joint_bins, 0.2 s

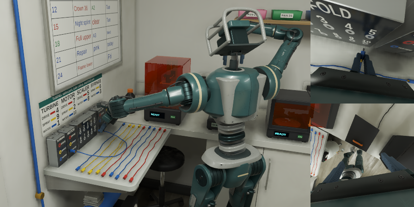R joints -12 133 44 109 139 -96 44, 334 -250 427, 0 0 -100, 0 -100 0, 110. L joints 58 65 -73 87 47 -68 78, 527 494 50, 34 38 -86, 74 -67 0, 12. Torso joints 499. Base. Camera -1064 913 773, 85 -41 -33, -42 -91 2

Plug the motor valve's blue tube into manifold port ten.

128 128 128 128 128 128 128 255 129 125 129 121 129 130 123 0 128 128 128 128
